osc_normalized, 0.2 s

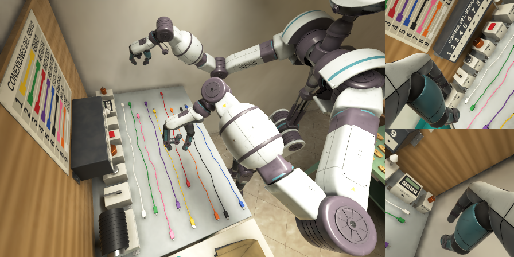R 853 -230 304, 14 -34 -93, 98 21 7, 17, tips 22 31 153, 23 82 155, 9 54 93. L 620 327 311, -3 36 -93, -100 -8 0, 22, tips 22 -27 153, 23 -85 154, 8 -54 93. Base. Camera 647 699 869, -12 -64 -76, -99 2 14

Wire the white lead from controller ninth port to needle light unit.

[0.057, 0.037, -0.175, -0.089, -0.020, 0.043, 0.68, 0.000, -0.013, 0.003, -0.002, 0.019, 0.003, 0.000, 0.000, 0.000, 0.054, 0.095, -0.179, 0.078, 0.004, 0.022, 0.67, -0.003, -0.005, 0.006, -0.006, -0.025, 0.006, 0.000, -0.003, 0.008, 0.000, 0.000, 0.000]
